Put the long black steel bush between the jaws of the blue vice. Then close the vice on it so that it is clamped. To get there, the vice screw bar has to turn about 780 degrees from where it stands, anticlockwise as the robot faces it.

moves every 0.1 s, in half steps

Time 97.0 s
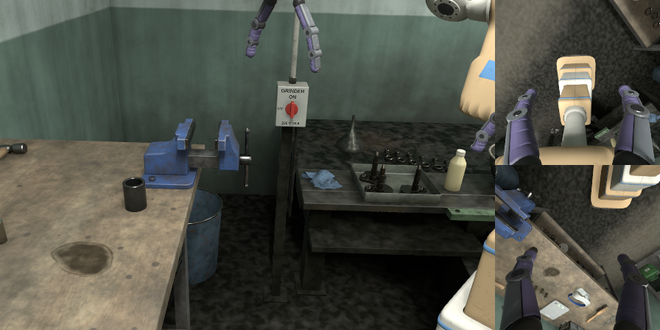C525 R512536436500600500570500429126t500426646i500574647e569458438 L599559387500600500430500571126t500575646i500426647e640474354

R504496501t500501500i500499500 L504498501
R499502503503494501500t500512500i500488500
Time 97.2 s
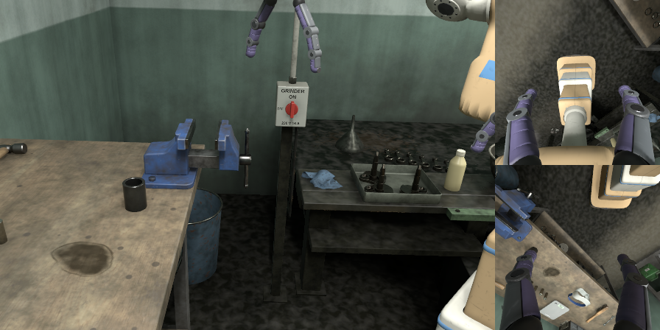C525 R512536436500600500570500429126t500426646i500573647e569458438 L599559387500600500430500571126t500575646i500426647e640474354

R489510506505484503500
R481518506509476503500t500511499i500489499
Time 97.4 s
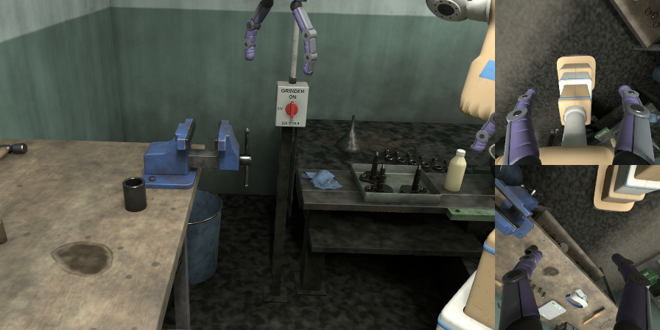C525 R510538437499600502575502434109t500437646i500563647e568459437 L600559388500600500430500571126t500575646i500426647e640474354

R477520508512472504500t500507499i500490499
R475524508513470506500t500506500i500489500
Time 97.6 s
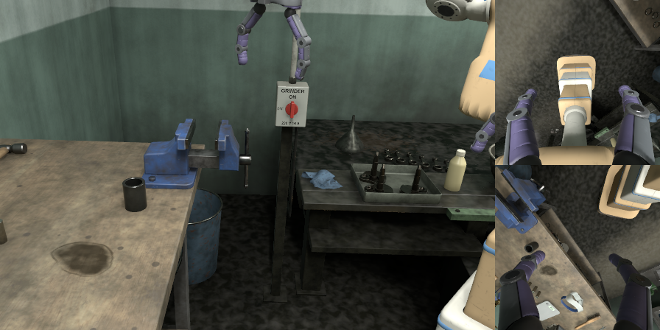C525 R507540437497600507582506443100t500441646i500557646e566462435 L599559388500600500430500571126t500575646i500426647e640474354

R473524509513468508500t500505500i500488500
R474526511515466508500t500506500i500495500
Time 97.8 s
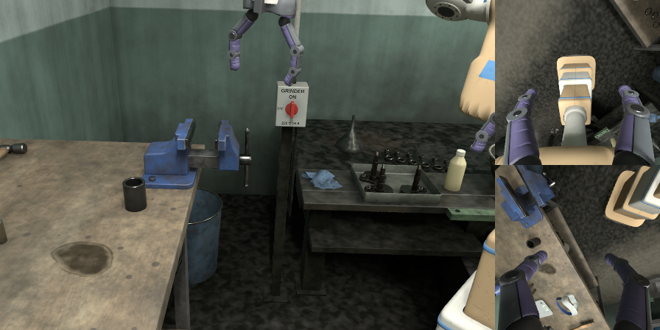C525 R504543438493599511588511454089t500444646i500550647e565465433 L599559388500600500430500571126t500575646i500426647e640474354

R472526509515466506500t500507500i500495500
R472526509515466506500t500508500i500496500
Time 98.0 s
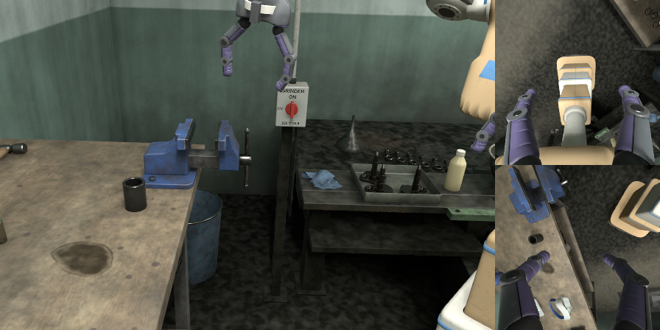C525 R500546439490598515593515466084t500449646i500549647e564469430 L600559387500600500430500571126t500575646i500426647e640474354

R472526511515466508500t500500501i500498500
R474526511513466508500t500505500i500484499
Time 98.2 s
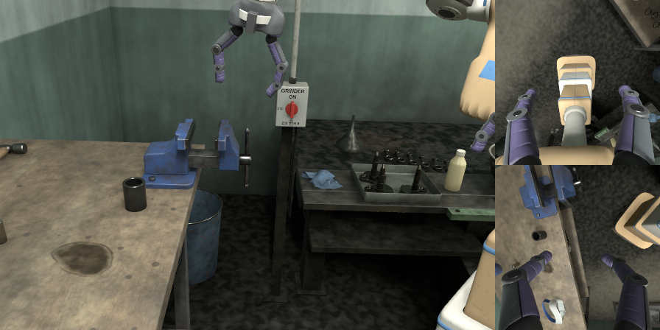C525 R497550441486597519596518479080t500450646i500547647e563473428 L599559388500600500430500571126t500575646i500426647e640474354

R474526511513464506500t500502500i500498500
R472526511515466506500
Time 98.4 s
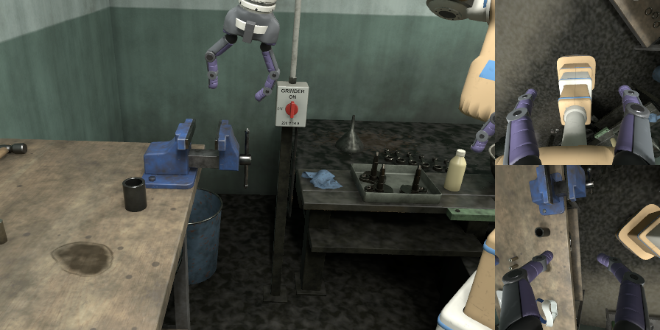C525 R493553442481596522597521492071t500453646i500540646e563477426 L599559388500600500430500571126t500575646i500426647e640474354

R472526511515466508500t500503500i500498500
R472526509515466508500t500502500i500503500
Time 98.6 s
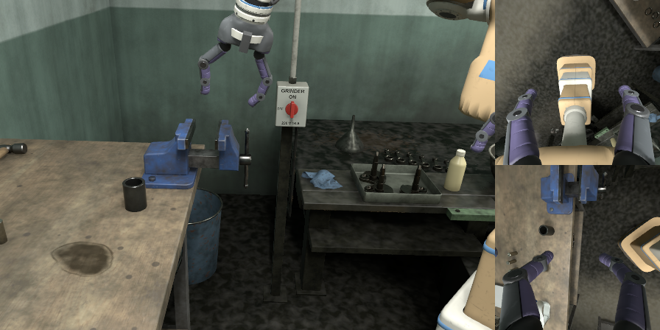C525 R490556443476594524597523506071t500454646i500541647e562481424 L599559388500600500430500571126t500575646i500426647e640474354

R472526509515464506500t500501500
R472526511513464506500
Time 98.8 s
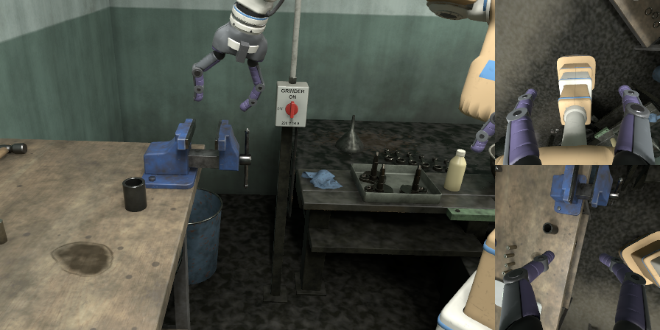C525 R487558444473593526596524516072t500455646i500543647e562485422 L599559388500600500430500571126t500575646i500426647e640474354

R472526511513466506500
R472526511515466508500
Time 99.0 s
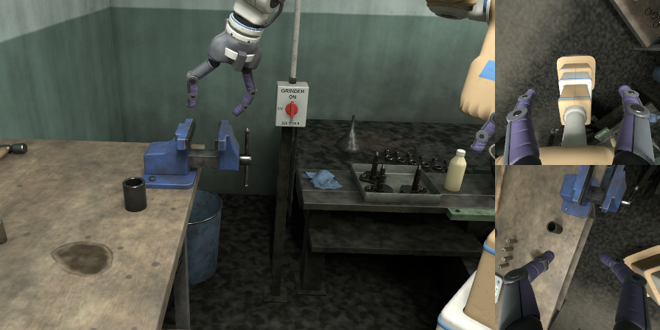C525 R483562445466590526591525532073t500454646i500544647e561489421 L599559388500600500430500571126t500575646i500426647e640474354

R472524511515466508500
R474526511513464508500
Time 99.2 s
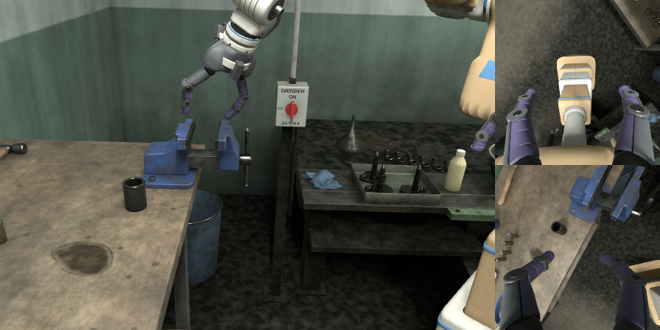C525 R479565447461588526586525545073t500454646i500545647e561494420 L599559388500600500430500571126t500575646i500426647e640474354

R474526511513466506500
R472528511515466506500
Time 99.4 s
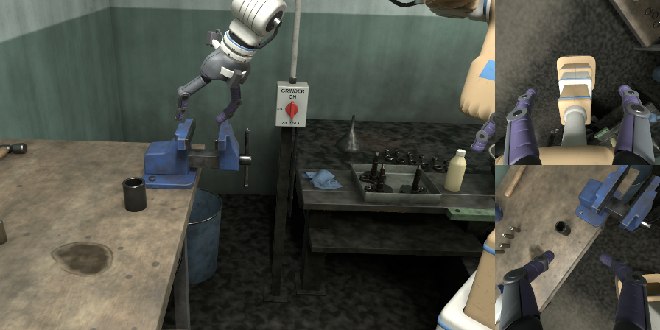C525 R476568448456586525579524557074t500454646i500545647e561498419 L599559388500600500430500571126t500575646i500426647e640474354

R471526514515466506500
R472526511513466506500
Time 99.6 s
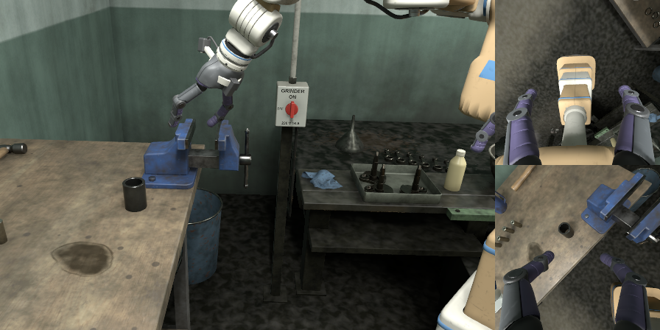C525 R472571449451584524570521568074t500454646i500545647e560502419 L599559388500600500430500571126t500575646i500426647e640474354

R472526511513466508500
R472526511513464508500
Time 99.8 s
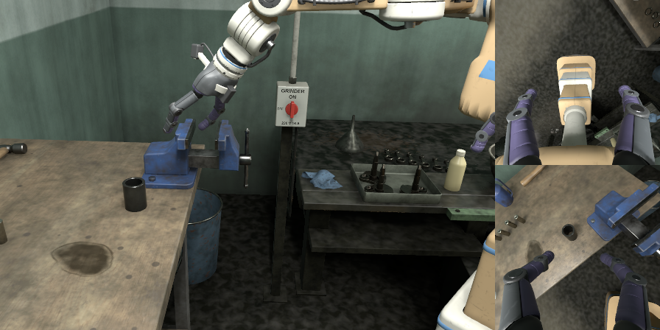C525 R469574450447582522563520575074t500454646i500545647e559506419 L599559388500600500430500571126t500575646i500426647e640474354

R473528513515464506500
R470530512515466506500
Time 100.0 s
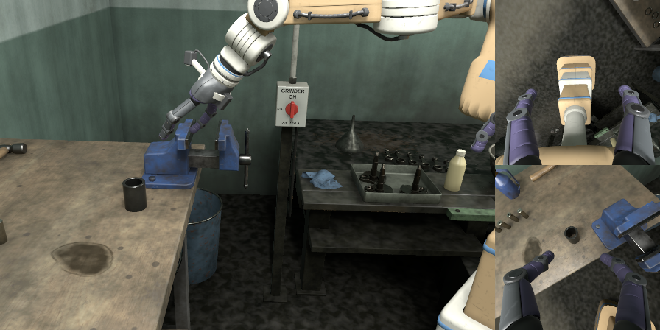C525 R466577451443580519552517584074t500454646i500545647e557511420 L599559388500600500430500571126t500575646i500426647e640474354

R470532510513466508500
R470532510513464508500
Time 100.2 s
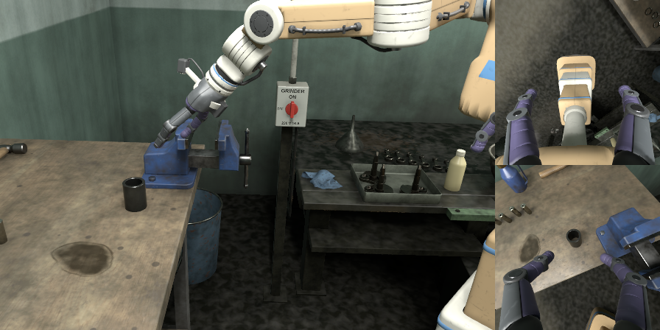C525 R462581452439578516541514590074t500454646i500545647e556515422 L599559388500600500430500571126t500575646i500426647e640474354

R470534510515464506500
R470536510515464506500
